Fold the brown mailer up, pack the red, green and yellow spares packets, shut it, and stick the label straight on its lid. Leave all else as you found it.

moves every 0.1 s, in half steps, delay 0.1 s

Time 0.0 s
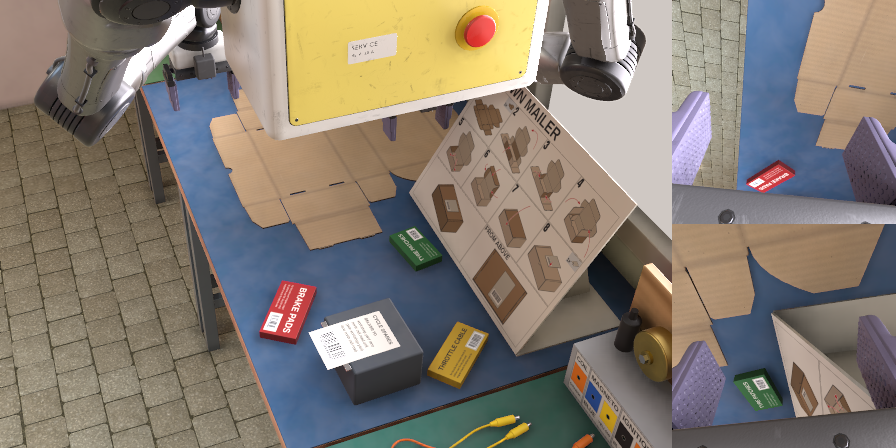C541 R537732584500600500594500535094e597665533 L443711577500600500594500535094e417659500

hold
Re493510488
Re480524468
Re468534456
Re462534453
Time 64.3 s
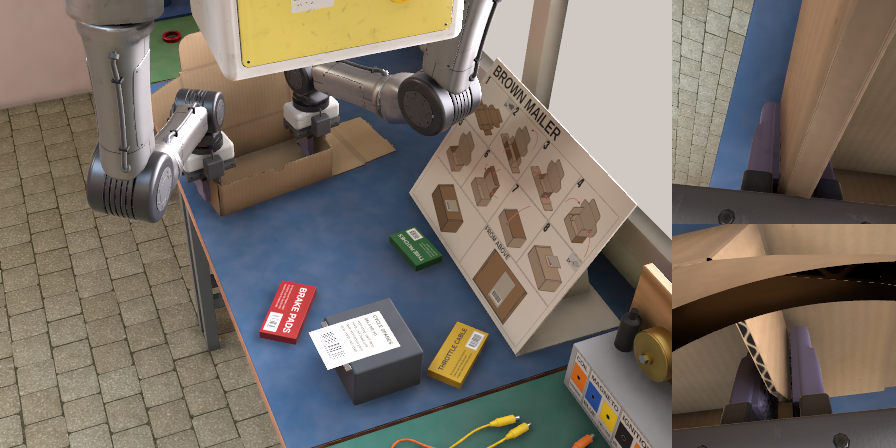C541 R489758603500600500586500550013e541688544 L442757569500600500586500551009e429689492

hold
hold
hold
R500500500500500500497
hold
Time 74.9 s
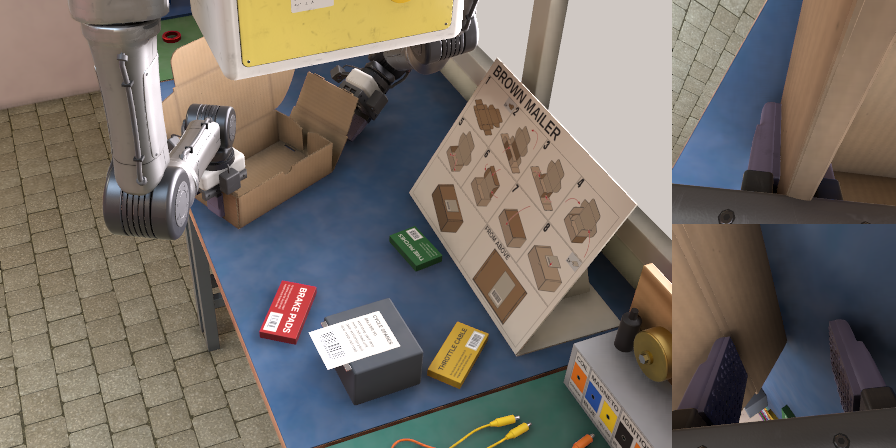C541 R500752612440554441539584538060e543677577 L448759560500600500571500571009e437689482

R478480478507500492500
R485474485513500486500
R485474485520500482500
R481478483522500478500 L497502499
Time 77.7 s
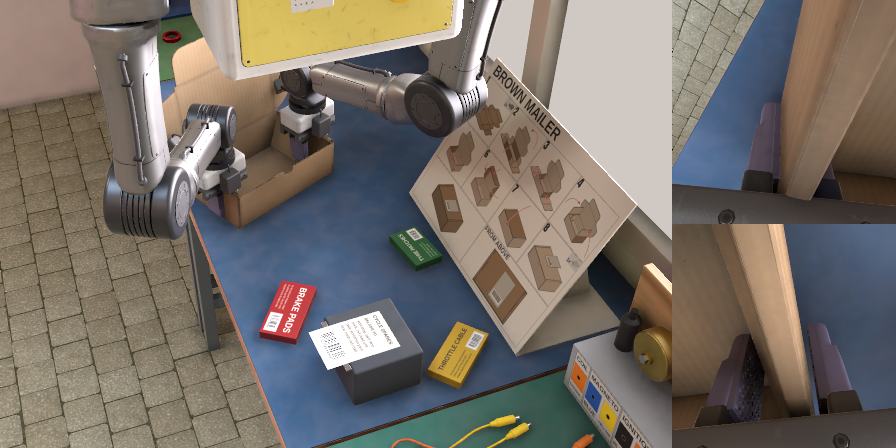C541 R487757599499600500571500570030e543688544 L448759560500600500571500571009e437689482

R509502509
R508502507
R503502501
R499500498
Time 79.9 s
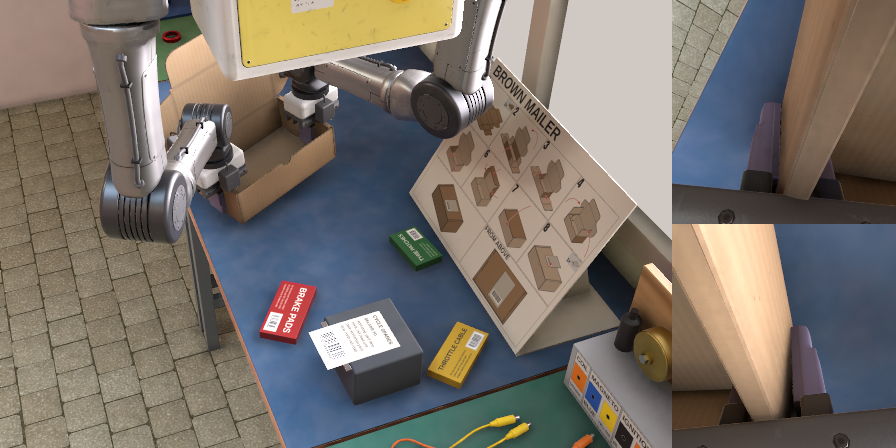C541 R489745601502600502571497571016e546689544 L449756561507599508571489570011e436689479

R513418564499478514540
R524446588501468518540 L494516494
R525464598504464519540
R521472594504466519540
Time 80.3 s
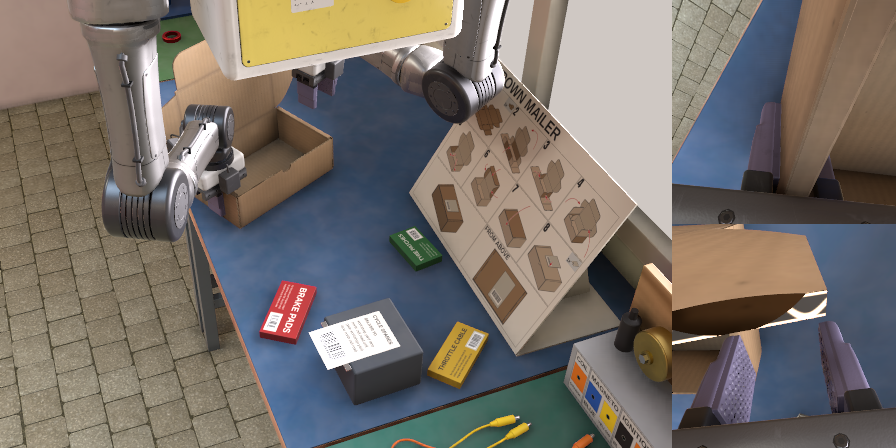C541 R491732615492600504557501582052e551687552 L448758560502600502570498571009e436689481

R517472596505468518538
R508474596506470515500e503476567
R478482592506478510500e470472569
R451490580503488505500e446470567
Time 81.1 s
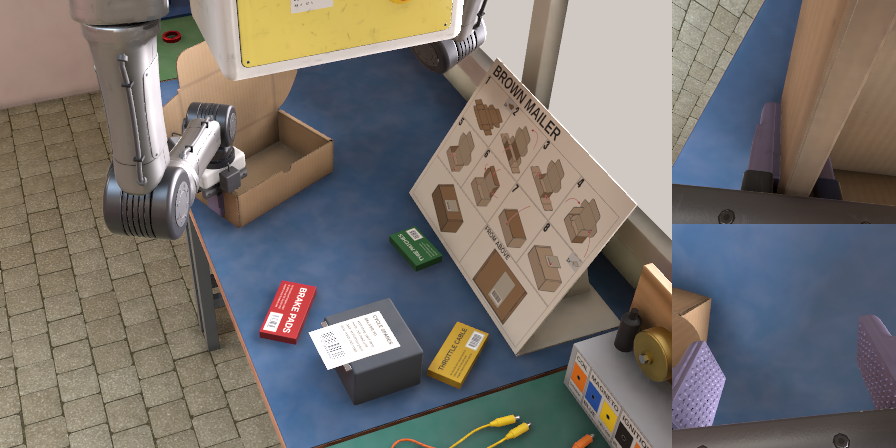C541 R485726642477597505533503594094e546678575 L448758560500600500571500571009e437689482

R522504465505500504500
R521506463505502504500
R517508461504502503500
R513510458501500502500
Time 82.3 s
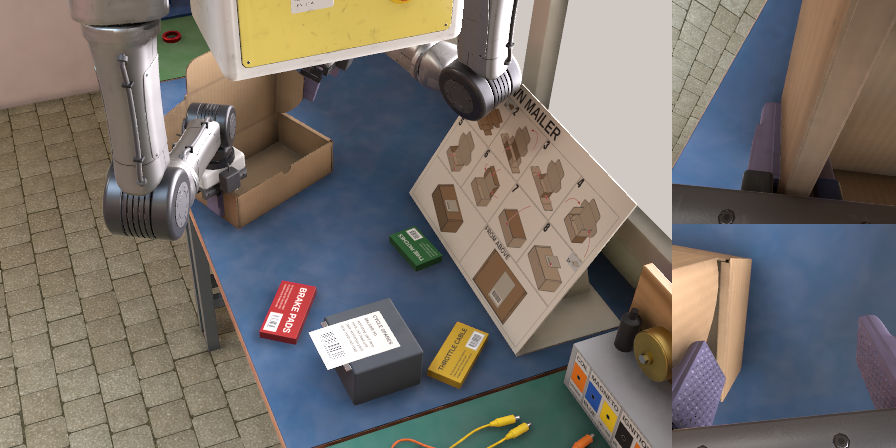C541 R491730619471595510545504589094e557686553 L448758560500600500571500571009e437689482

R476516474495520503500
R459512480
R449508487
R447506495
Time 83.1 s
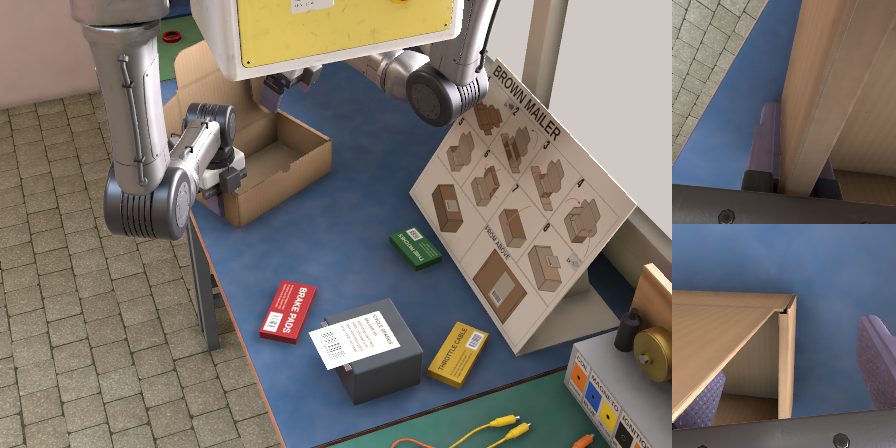C541 R474734616470595510555508583094e544687550 L448758560500600500570500572009e437689482

R476506518
hold
hold
hold
R529500470501502502460
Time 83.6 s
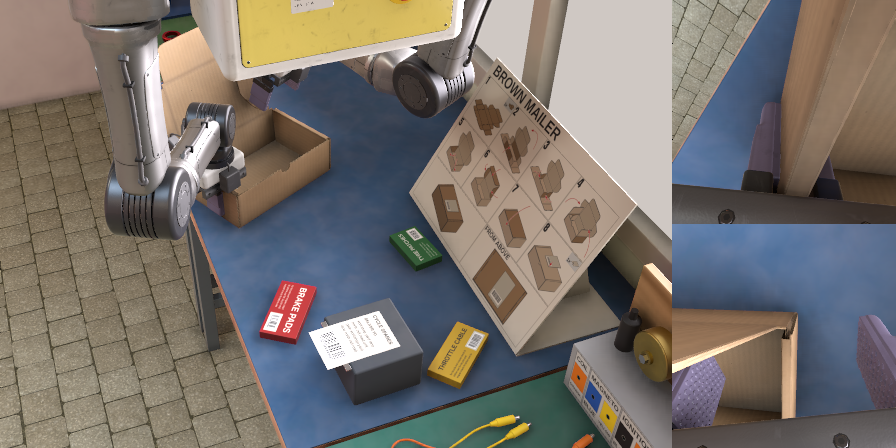C541 R470735619471595510555508583094e539686554 L447758560500600500569500572009e437689482

R558500440501502502460e554516433
R574502427500502500460
R569500431501502497460
R563506440501510493460
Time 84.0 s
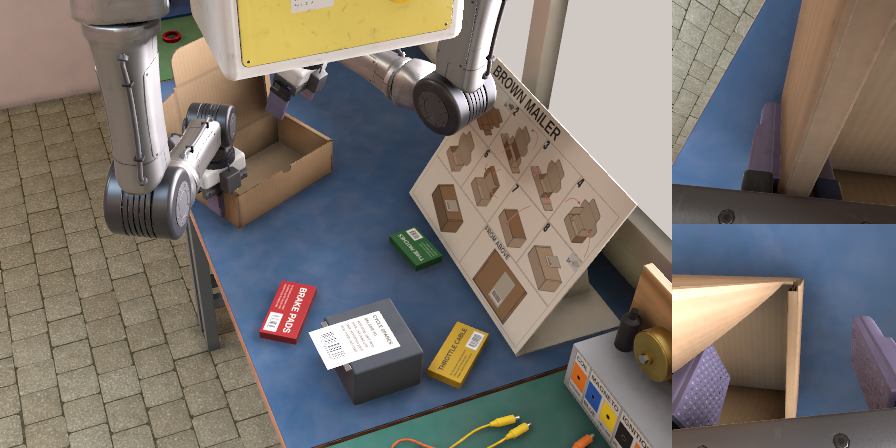C541 R480735608470595510555508583082e548689543 L448758560500600500571500571009e437689482

R551514448500520488461
R535526464500526484500
R522540481499526482500
R507566496499516489500
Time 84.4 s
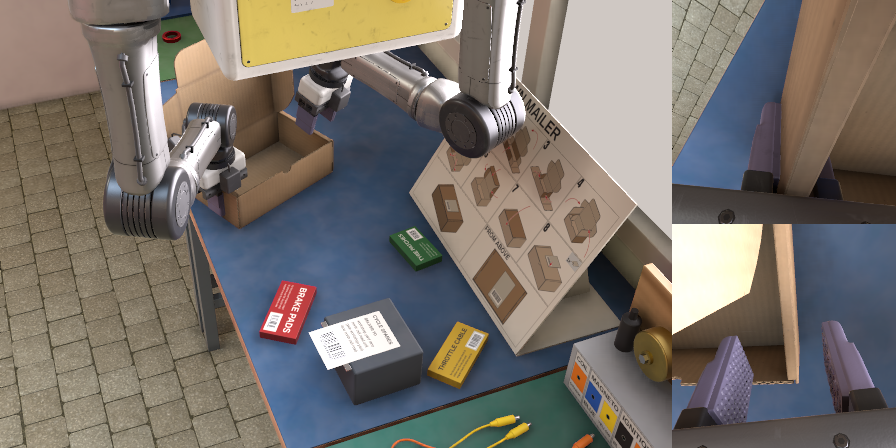C541 R491739597481597515568502574042e554689530 L448758560500600500571500571009e437689482

R497580504500506496500
R497554504
hold
hold
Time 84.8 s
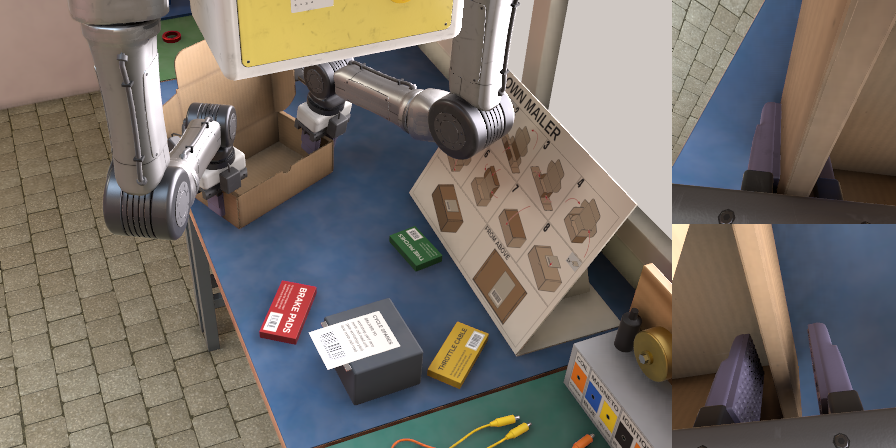C541 R491752597486598515571500570034e551689531 L448758560500600500571500571009e437689482

R500500500
R500500500500500500466 L500502500500500500540
R500500500 L497500502500502500540
L495490503500502500540
L496452505500502500540
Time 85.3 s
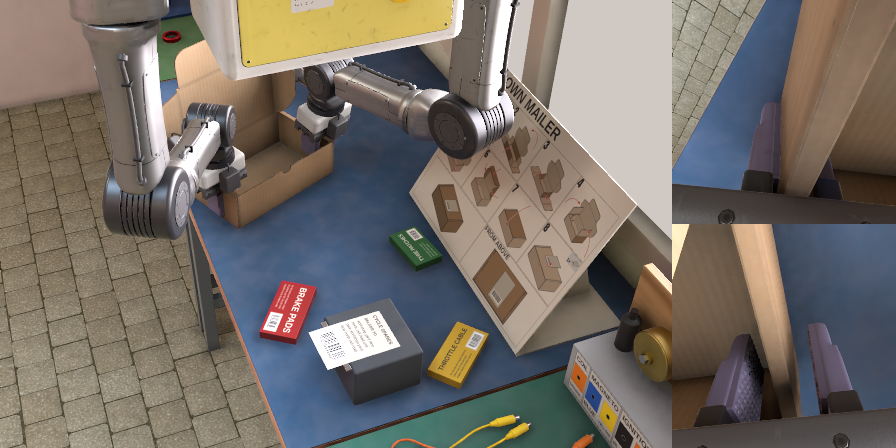C541 R491752597486598515571500570034e551689531 L447758560500600500571500570009e437689482

L497412502500502500540
L486400496503504501540
L468410493505510502540
L438436487509520504540e436492472
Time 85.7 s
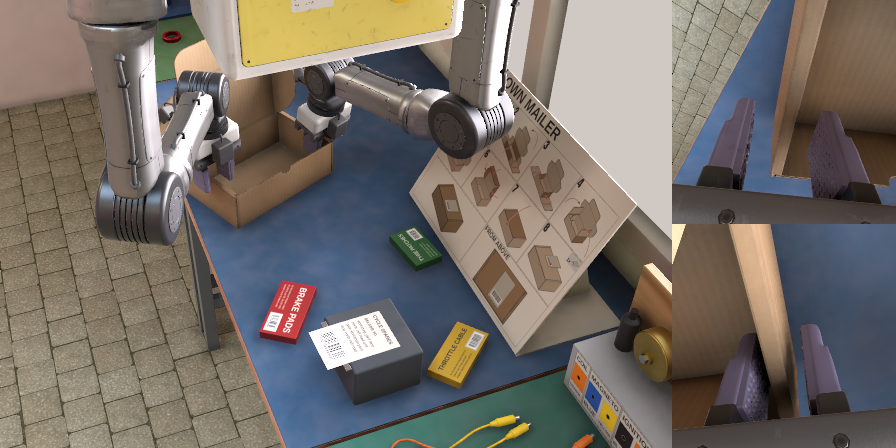C541 R491752597486598515571500570021e551689531 L445740560500600502573499568045e435689479

L417460482513530507540
L406470479516534507537
L405472482516534507500
L404472487516532507500
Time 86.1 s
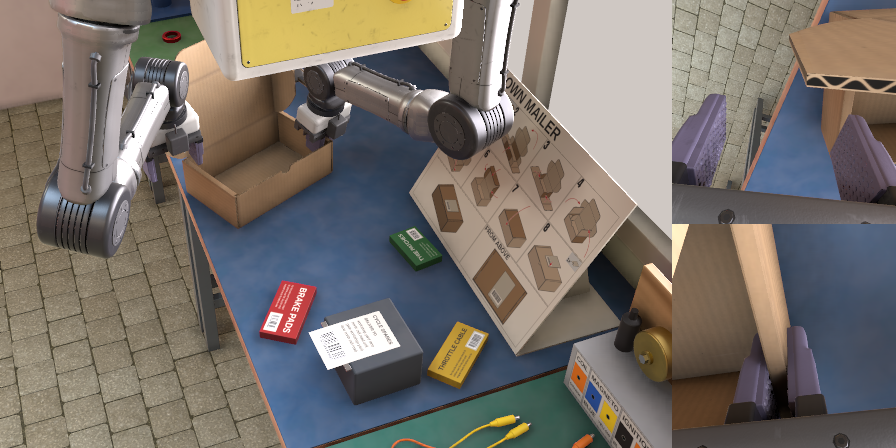C541 R491752597486598515571500570009e551690531 L427731556497599512587497550079e418685471

L403474495515530506500
L407484522509522504500
L419492552505512502500
L465496552
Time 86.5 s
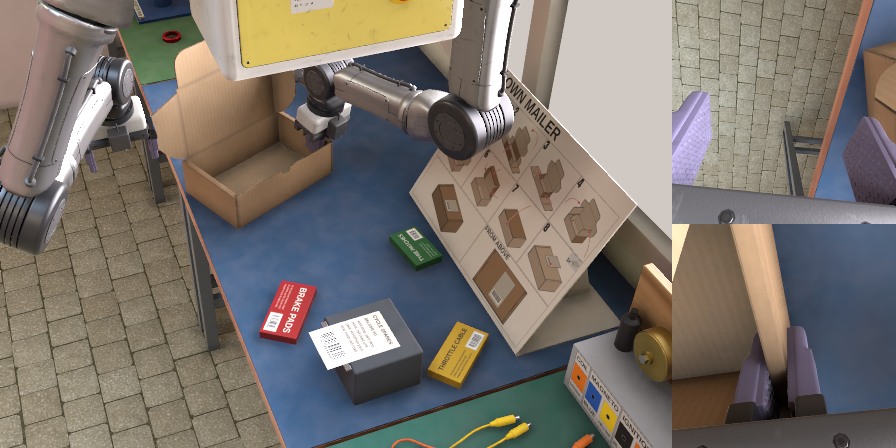C541 R491752597486598515571500570009e551689531 L407726558496598522595497532094e400678466

L509498529501500502500
L533502502502498503500
L533502486505500504500
L534504479505500504500
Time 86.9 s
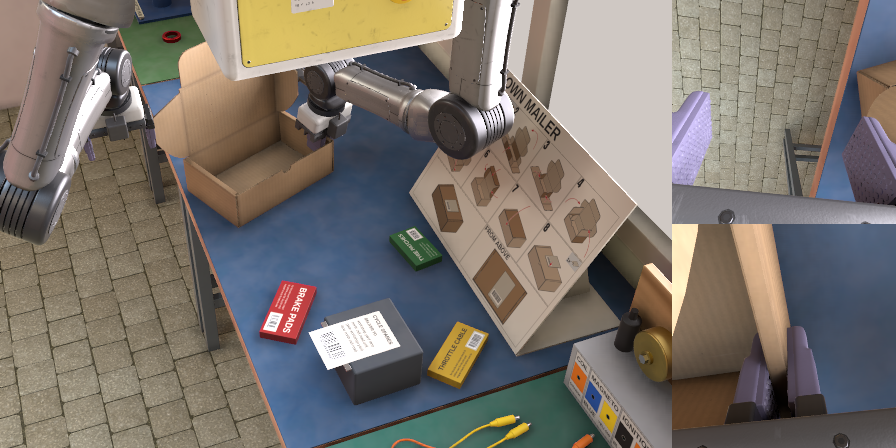C541 R492752598486598516572499569009e551689531 L408726562494597524595498531093e400679470

R496500497498498501500 L536504478505500504500
L538506481505500504500
L540508485
L543508490
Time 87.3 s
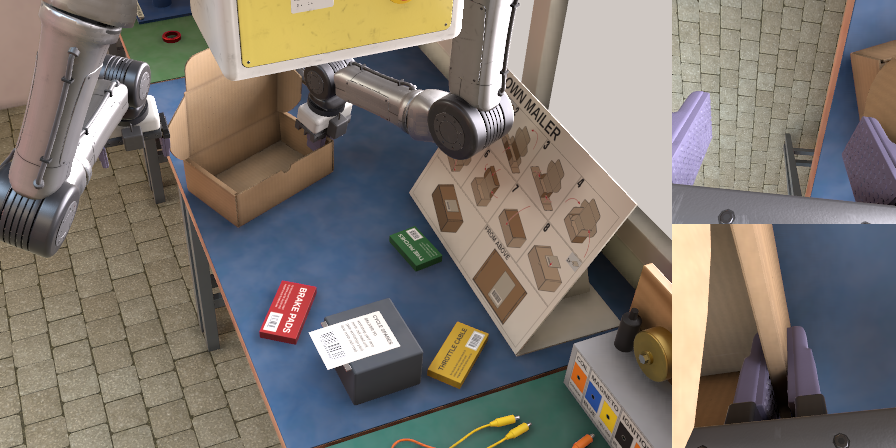C541 R492752598486598516572499569009e551689531 L415727558492596527595499531093e403679466

L543508494501498502500
L543506499
L542506502500498500500
L536510503503486496500
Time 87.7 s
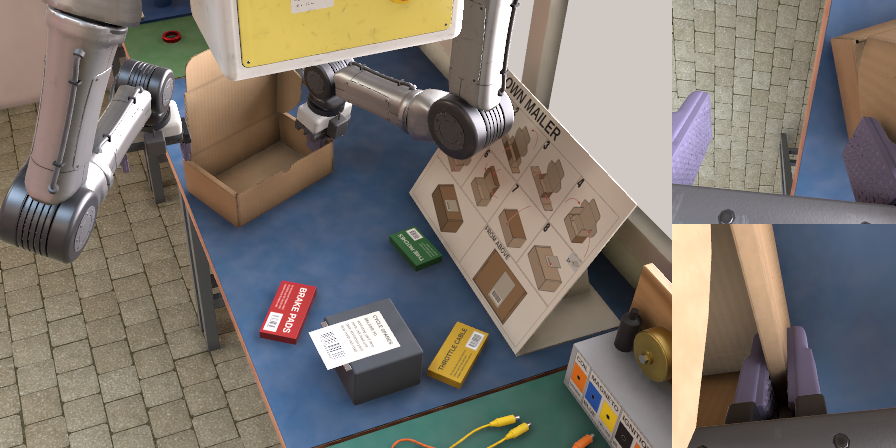C541 R491752597486598515572500570009e551689531 L423728558491596527595500531093e409681465

L531516501505474493500
L531520503507470492500
L530520508505470493500
L524516523503480496500
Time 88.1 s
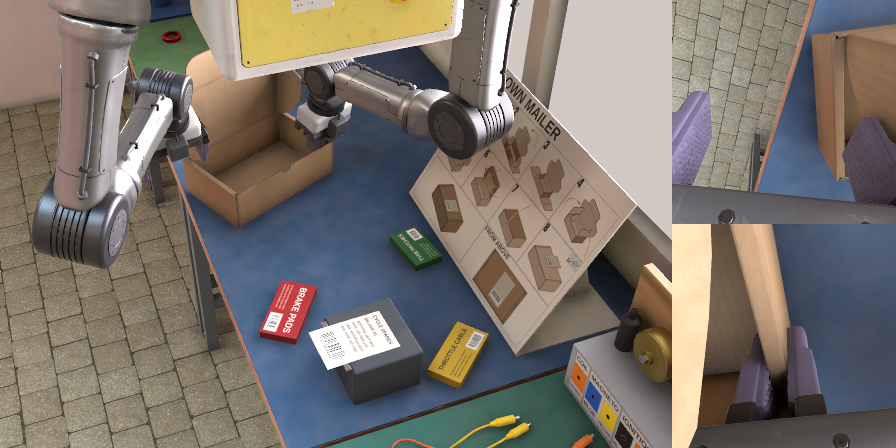C541 R491752597486598515572500570009e551689531 L430731558491595529587493548093e419684464

L520512539502492499500
L514508549
L506504552
L496504550e496508550
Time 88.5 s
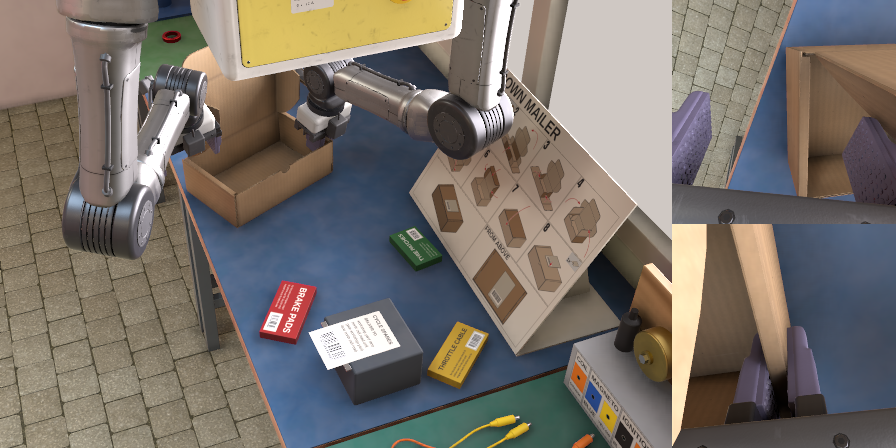C541 R491752597486598515572500569009e551689531 L434734568490595530584492553093e426687474

L488506548
L477508545
L473508538
L480504522
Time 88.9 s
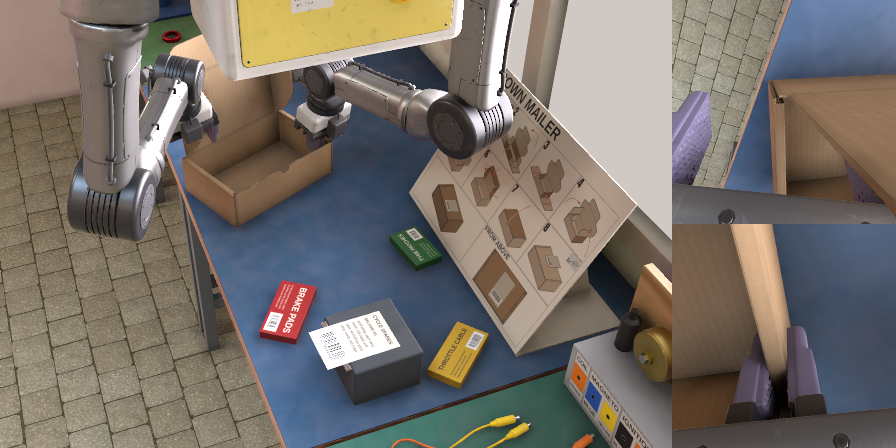C541 R491752597486598515572500569009e551689531 L431735577491595530584492553094e425688481

L497502502
L526502469
L555500439
L571498426
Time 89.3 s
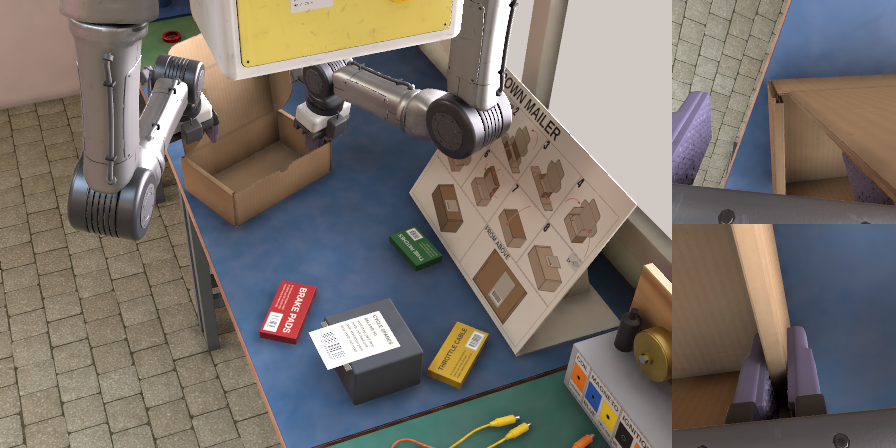C541 R491752598486598515572500569009e551689531 L433735575490595530584492553094e425688481

L566496426497498499500
L540492425491494496500
L512486420482488492500e507488448
L485482424476484490500
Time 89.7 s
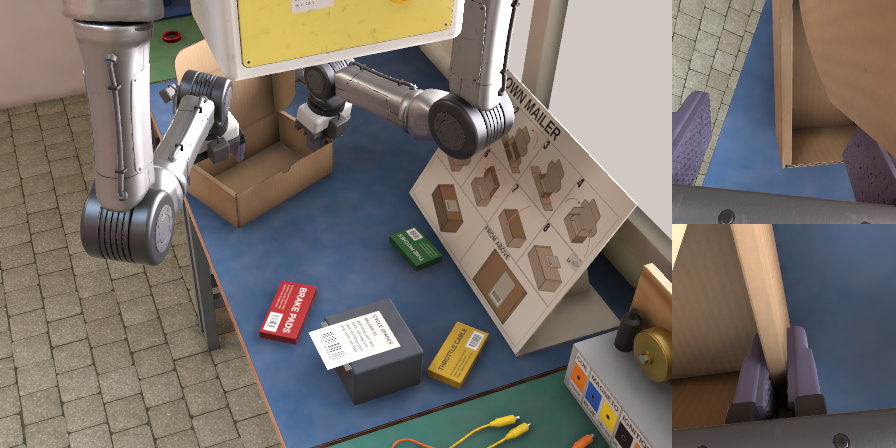C541 R491752597485598515571500570009e551689531 L445734558492596525582492556094e433687467

L470480434473482488500
L466478439473482488500
L467480441474484490500
L479488463483490494500
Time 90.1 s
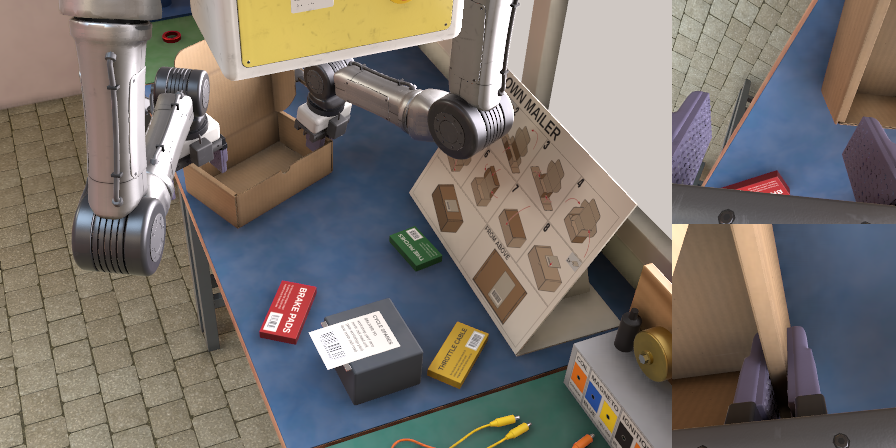C541 R491752597485598515571500570009e551689531 L439729543498600505574498568094e432684460

L491496489494496497500
hold
hold
hold
Le479498503
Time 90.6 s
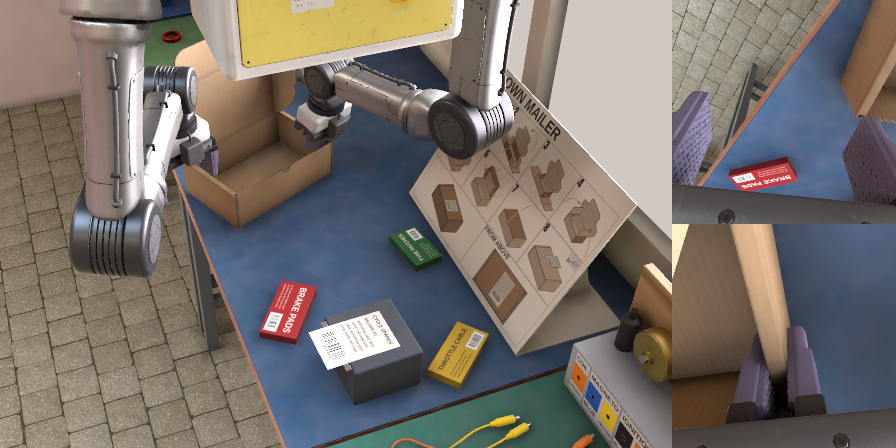C541 R491752597485598515571500570009e551689531 L437728540500600500571500570094e431684458

Le459496505
R500500500500500500540 L500500500500500500485e453496506
R500500500500500500540 L523502485500508500500e471494493
R500498500500500500540 L560504464500520500500e498492476
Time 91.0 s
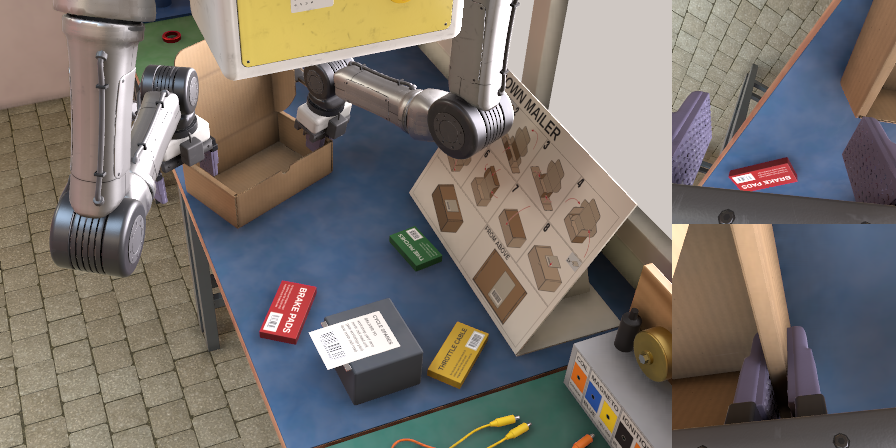C541 R491752597485598515571500570009e551689531 L437728540500600500571500570094e425683459

R502498499500500500540 L585508448500528500500e527490462
R502498499500500500540 L589508446500530500500e536488462
R500496500500500500540 L587506447500530500500
R498496501500500500538 L585506448500530500500
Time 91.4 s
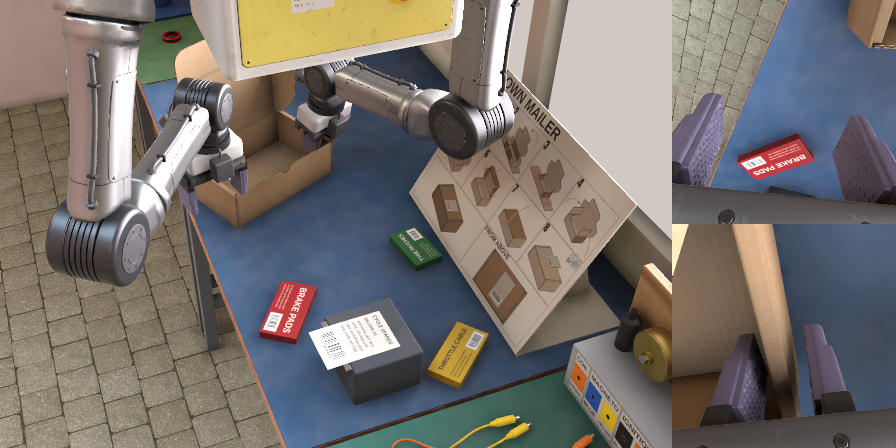C541 R491751597485598515571500570034e552689531 L453729530500600500583500555079e428681452

R499470498 L587508447499530498500
R503428496 L589508446499530498500
R519422476499504498500 L589506446500530500500
R539452444495508496500 L587506447500530500500
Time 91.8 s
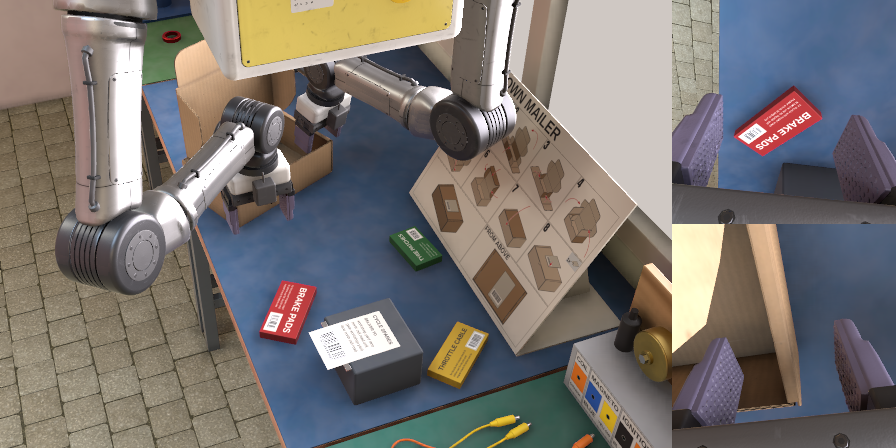C541 R491744597485598515571500570070e553689530 L472731519500600500594500535079e433679447

R555482419493510495500 L588508444500530500500
R563496412493512495500 L587508447500530500500
R563500412493512495500 L587506447499530498500e529500498
R562500410493512495500 L587506447499530498500e530500500
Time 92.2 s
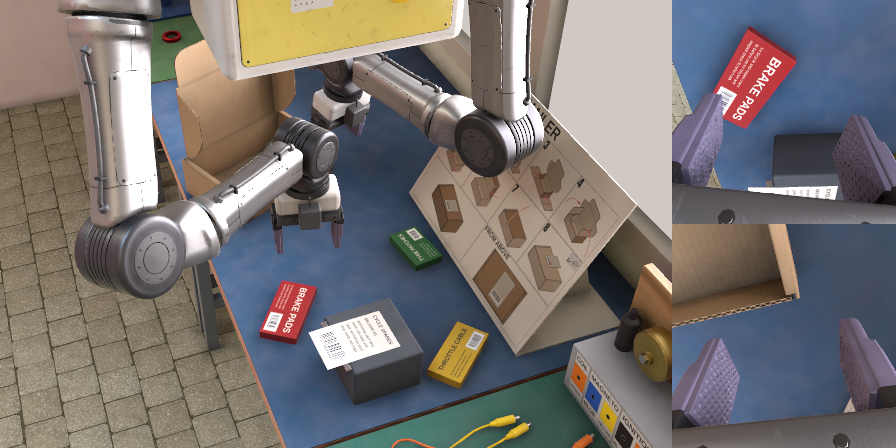C541 R502737582489599512576501565072e562687516 L491733507499600500599501512079e440677444

R562500410493512495500 L587506447500530500500e535498501
R562502410493512495500 L589506446500530500500
R563502412493512495500 L587506447500530500500
R560500411494512494500 L585506448499530498500
